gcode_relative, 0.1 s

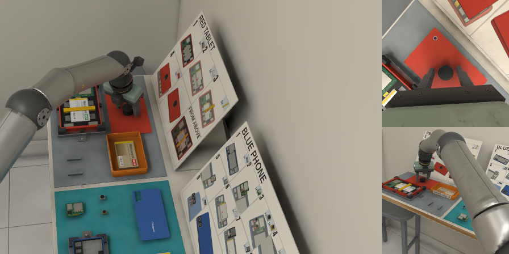R 628 -494 883, 21 -18 -96, -65 -76 0, 56. Base. Camera -677 -301 2106, 68 -21 -70, -21 -97 9

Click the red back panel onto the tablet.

G4 P0
